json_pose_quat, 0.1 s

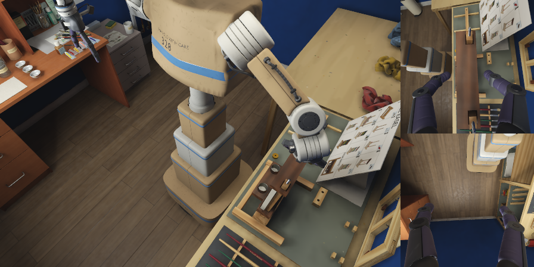R 338 -231 541, 0 0 -100, 0 100 0, 126, tips 0 -74 146, 0 74 147. L 131 559 398, -48 -14 -86, -10 99 -11, 65, tips 0 41 146, 0 -41 146. Base. Camera 643 673 1100, -41 -46 -79, -68 73 -6
{"right": {"position": [0.338, -0.231, 0.541], "rotation": [0.001, 0.000, -1.000, 0.000], "gripper": 0.126, "thumb": [0.000, -0.074, 0.146], "index": [0.000, 0.074, 0.147]}, "left": {"position": [0.131, 0.559, 0.398], "rotation": [0.253, 0.034, -0.965, 0.066], "gripper": 0.065, "thumb": [0.000, 0.041, 0.146], "index": [0.000, -0.041, 0.146]}, "base": [0.000, 0.000, 0.000]}

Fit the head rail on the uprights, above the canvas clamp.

{"left": {"position": [0.126, 0.560, 0.398], "rotation": [0.249, 0.034, -0.966, 0.065], "gripper": 0.061, "thumb": [0.000, 0.035, 0.146], "index": [0.000, -0.035, 0.146]}}
